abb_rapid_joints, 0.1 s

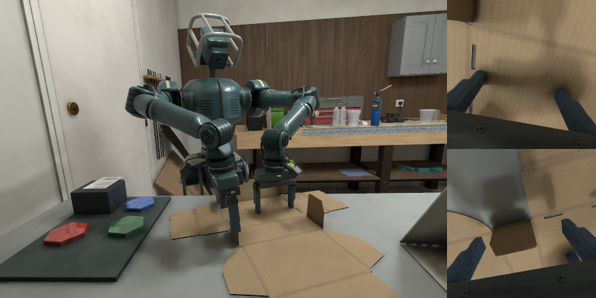R joints 90 19 -110 58 -73 70 -50, 585 -130 60, -1 12 -99, -100 8 2, 108. L joints 88 12 -112 72 -85 68 -124, 514 42 15, 0 0 -100, -7 -100 0, 100. Torso joints 426. Base. Camera 1067 -289 331, -93 29 -20, 31 95 -4
T_ROB_R: MoveAbsJ [90.5,19.4,-110.0,58.5,-72.7,70.2,-49.8], vmax, fine, tool0;
T_ROB_R: g_MoveTo 108.1;
T_ROB_L: MoveAbsJ [87.9,11.5,-112.0,71.8,-84.8,68.1,-124.5], vmax, fine, tool0;
T_ROB_L: g_MoveTo 100.0;
Set_torso [425.6];
Set_base [0.0,0.0,0.0];

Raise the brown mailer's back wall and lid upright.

T_ROB_R: MoveAbsJ [92.2,21.9,-109.6,63.8,-71.9,71.8,-47.7], vmax, fine, tool0;
T_ROB_L: MoveAbsJ [86.3,10.9,-112.5,70.3,-85.1,67.1,-125.2], vmax, fine, tool0;
Set_torso [424.7];
